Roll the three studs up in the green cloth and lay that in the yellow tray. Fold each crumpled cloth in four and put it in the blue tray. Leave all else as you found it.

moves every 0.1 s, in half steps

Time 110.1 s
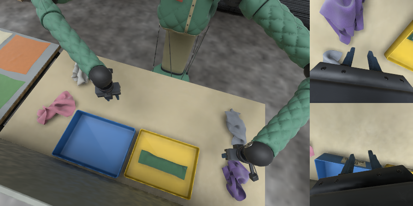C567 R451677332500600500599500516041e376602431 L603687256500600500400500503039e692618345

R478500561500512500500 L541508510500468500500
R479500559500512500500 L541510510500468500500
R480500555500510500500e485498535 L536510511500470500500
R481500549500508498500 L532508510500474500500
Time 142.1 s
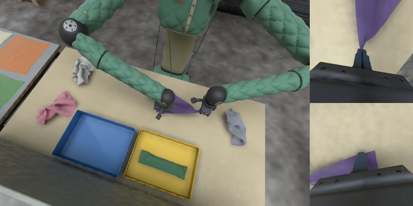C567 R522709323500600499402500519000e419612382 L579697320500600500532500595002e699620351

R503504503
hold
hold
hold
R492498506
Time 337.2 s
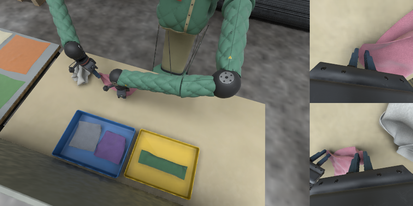C567 R418697379529595490425529559013e363611501 L460709351500600500493500600018e578617324

L503504503500500500495
hold
L503504503
L503504503498500500500
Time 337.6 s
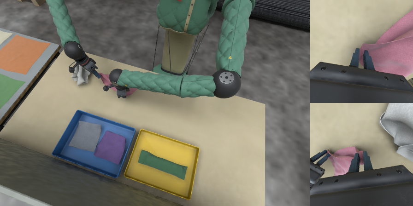C567 R418697379529595490425529559013e363611501 L460709351500600500493500600013e578617324

L503504503498500500496
hold
L503504503
hold
L503504503500500500497
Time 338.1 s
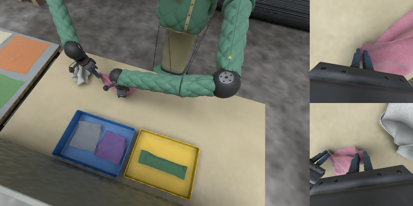C567 R418697379529595490425529559013e363611501 L460709352500600500493500600004e578617324

hold
L503504503500500500504
hold
L503504503498500500495
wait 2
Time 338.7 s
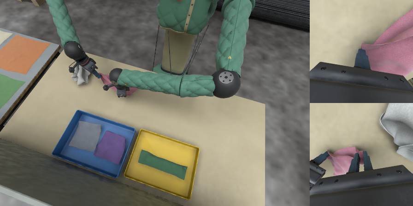C567 R418697379529595490425529559013e363611501 L460709352500600500493500600000e578617324

hold
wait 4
L504498501
L506490500
L507484498
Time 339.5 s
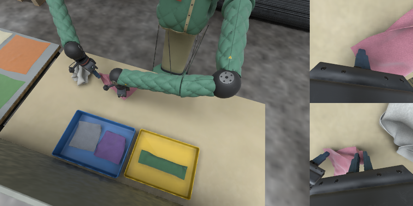C567 R418697379529595490425529559013e363611501 L461709351500600500493500600000e578617323

L507478498500500500510
L507474498
L505472497500500500529
L505472497
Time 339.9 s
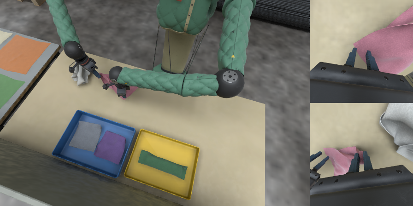C567 R418697379529595490425529559013e363611501 L461704351500600500493500600029e580614323

L505474497500500500512
L504478499e494490500
L504480499
hold
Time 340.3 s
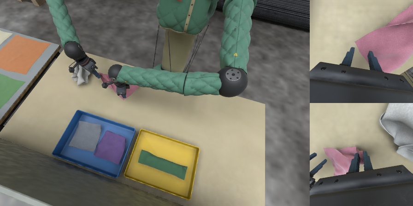C567 R418697379529595490425529559013e363611501 L462700350500600500493500600041e581611322

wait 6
L504498501
hold
hold
hold
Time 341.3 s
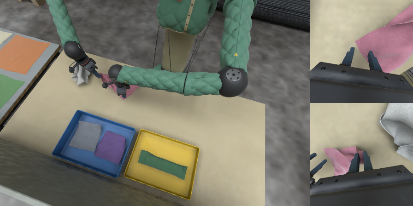C567 R418697379529595490425529559013e363611501 L462700350500600500493500600041e581611322

R504500499 L498506501500502500500
R507506498 L494514500500506500500
R509510496 L492520500500508500500
R509510496 L490522498500506500500
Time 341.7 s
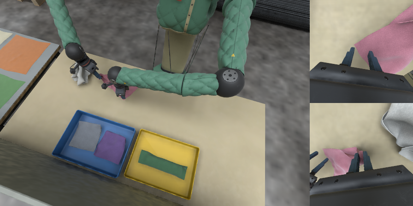C567 R419698379529595490425529559013e363612499 L460703350501600500497500600041e579613323

R509508496 L492522500500506502500
R509506498 L496520501500504502500
R509504498 L500518502
R506502500 L501514502
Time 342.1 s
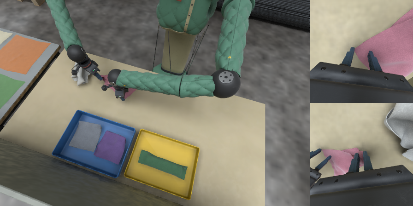C567 R420701378529595490425529559013e363613498 L459709350500600500500500600041e578617324

R504500499 L502510500
R504500499 L502508500
hold
hold
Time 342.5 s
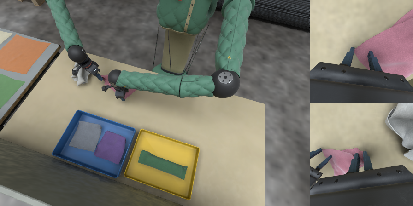C567 R420701378529595490425529559013e363613497 L459709350500600501500499600041e578618324

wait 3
R502496500
hold
hold
L504506501500500500500
L504506501502500500500
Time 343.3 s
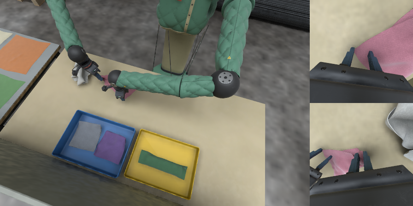C567 R420701377529595490425529559013e363613497 L459709350500600502500498600041e578618324

hold
R504496501
hold
hold
L502506500500500500496
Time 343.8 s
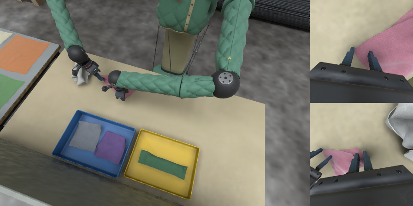C567 R420701377529595490425529559013e363613497 L459709350500600502500498600041e578618324

hold
L503506503
hold
L503506503500500500496
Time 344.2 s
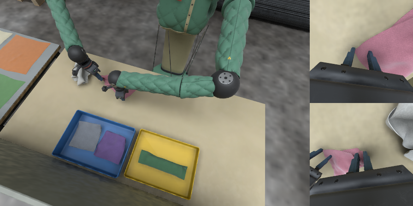C567 R420701377529595490425529559013e363613497 L459709350500600502500498600037e578618324

hold
L503506505500500500496
Le484504504
Re499496489 L502506507500500500495
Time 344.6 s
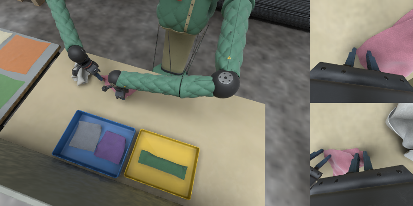C567 R421701377529595490425529559013e363613497 L459709350500600501500499600031e577617324

hold
L505506505502500500496
L505506505
L505506505
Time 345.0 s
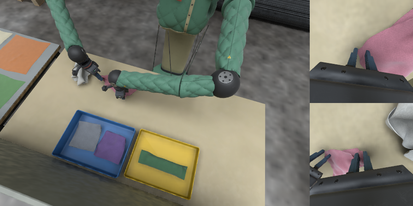C567 R420701377529595490425529559013e363612497 L459710350500600501500499600023e577617324

hold
hold
L504506507502500499495
L504506507502500499490
hold
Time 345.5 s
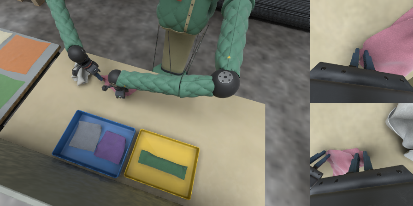C567 R420701377529595490425529559013e363612497 L459710351500600501500499600014e577617324

L503506505500500500495
hold
L503506505500500500497
hold
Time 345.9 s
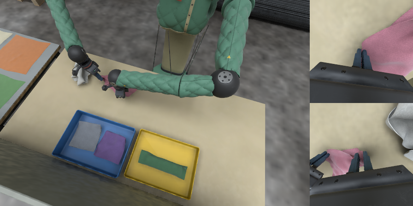C567 R421701377529595490425529559013e363612497 L459710351500600501500499600004e577617324

hold
L503506505
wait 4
R504486499501508502500 L508476502500498500500
R507472496507516506500 L513450497498496500500
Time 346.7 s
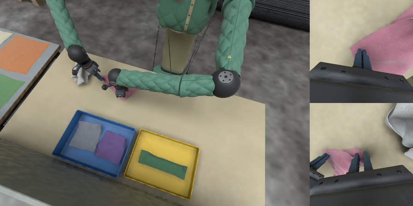C567 R421700377528596490427528563013e363612497 L459706351500600500499500600002e577616324

R510462494509520506500 L518432492498494501495
R515458491509524506500 L523434489500494500500
R517454490509526504500 L528438487500494500500e518466492
R513458489507524504500 L525450490500494500500e516470494
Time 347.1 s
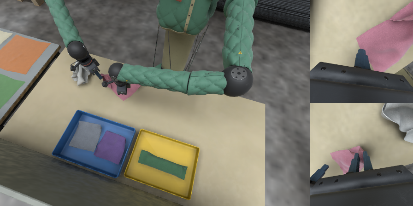C567 R423691375522597492439520576013e363611494 L464693348500600500495500600000e583608321

R508478494 L514474495e504496499
Le493510502
hold
R501496502 L501496502
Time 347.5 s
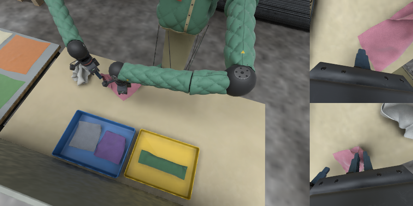C567 R423690374522597492441520578013e363611492 L465692348500600500494500600000e585606321

L504496501
R504496501
L504498501500500500510
L500500502500494500508
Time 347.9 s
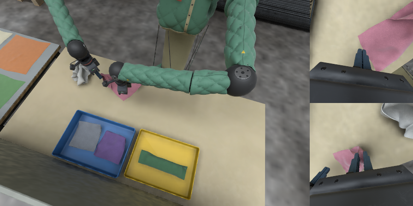C567 R424689374522597492441520578013e363611492 L465692348500600500493500600010e585606321

R500500502499500498500 L495506503500486500517
R499500504499498498500 L491510504500478500500
R499502506499498496500 L486512505500472502524
R499502506497498495500 L484514504500468502500
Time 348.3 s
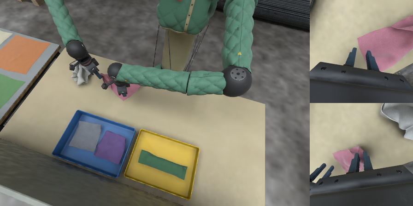C567 R423690375524597491441522578013e363611494 L462694348500600500476500597030e583609321

R499502506497498495500 L484518504500466500512
R499502504497496495500 L484518504500464500500e471522509
R497502503497498495500 L483518504500462500512e471518509
R497502505497498495500 L483518504500462500500
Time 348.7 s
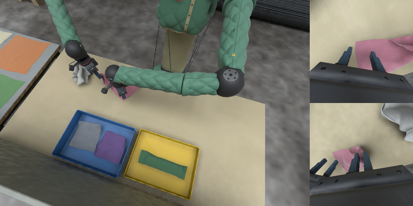C567 R422692375528596490440525576013e363611496 L458698349500600500453500588054e579612323

R499502506497498495500 L484518504500464500509
R499502506499498496500 L486514505500468502500
R499502504499498496500 L489512503498472501505
R499502504 L491512504498476500500
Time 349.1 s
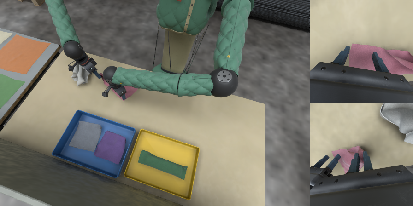C567 R421693376532594489440529575013e363611498 L455703349500600499431500572068e575616324

R501500504499498498500 L491510504500480500500
R501498502 L495504503500488500500
hold
L502496500
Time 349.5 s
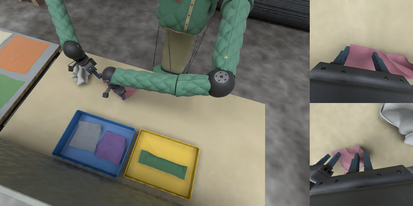C567 R421693376533594489440530574013e363611499 L453704350501600500426501567068e574618325

L502496500500500502500
hold
hold
L501504502
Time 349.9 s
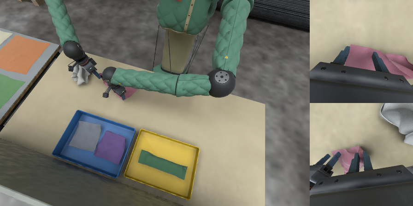C567 R421693376533594489440530574013e363611499 L453704350500600500426500567068e574618325

L501514504500498500500
L501520504
L501520502e486514507
L501516502
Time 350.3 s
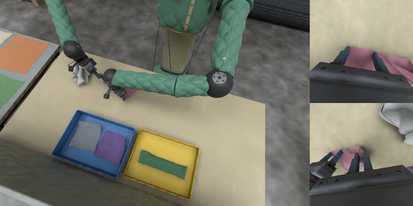C567 R421693376533594489440530574013e363611499 L453709350500600500425500566068e573620325

L502510500
L504506501
L504504501
hold
R502498500
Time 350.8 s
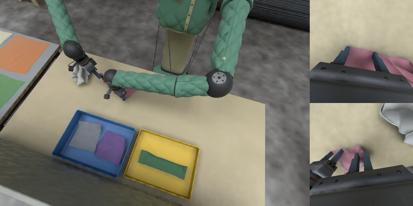C567 R421693376533594489440530574013e363611498 L453709350500600500425500566068e573621326

L504504501500500500495
hold
L501504502500500500490
hold
